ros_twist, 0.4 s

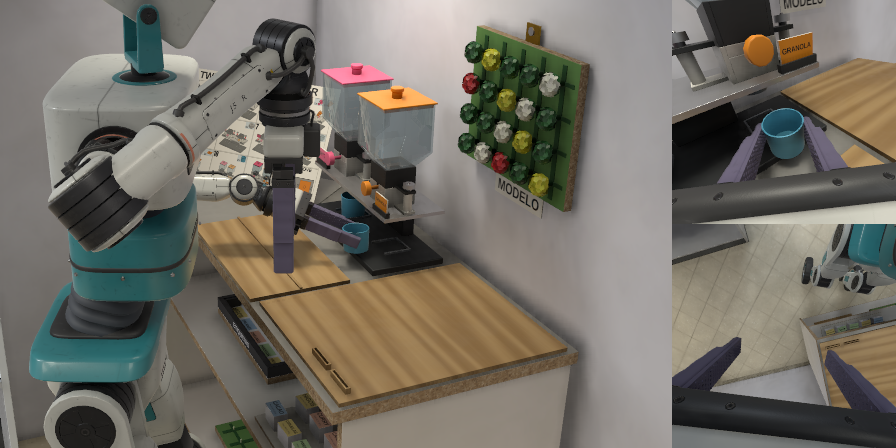R 301 -345 380, 0 0 -100, 0 100 0, 128. L 435 375 61, 93 -13 -35, -14 -99 0, 55. Base. Camera 329 -1488 908, 3 91 -40, 100 -3 2

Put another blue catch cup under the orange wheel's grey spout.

right_twist: {linear: {x: 0.000, y: 0.000, z: 0.000}, angular: {x: 0.00, y: 0.00, z: 0.00}}
right_gripper: {position: 0.128}
left_twist: {linear: {x: 0.050, y: 0.021, z: -0.001}, angular: {x: 0.01, y: 0.03, z: 0.00}}
left_gripper: {position: 0.045}
cmd_vel: {linear: {x: 0.000, y: 0.000}, angular: {z: 0.000}}
